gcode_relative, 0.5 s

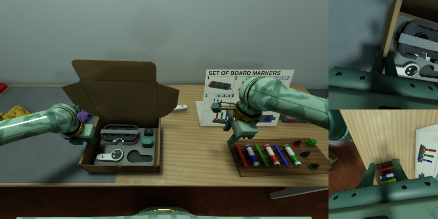R 372 -240 190, 0 0 -100, 100 -1 0, 43. L 399 323 88, 13 0 -99, 0 -100 0, 10. Base. Head 0 50. Camera 132 0 624, 64 0 -77, 0 -100 0

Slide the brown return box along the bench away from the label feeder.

T2 G91 G1 X-9.3 Y66.9 Z-0.8 A-0.1 B-0.3 C0.1 S6.5
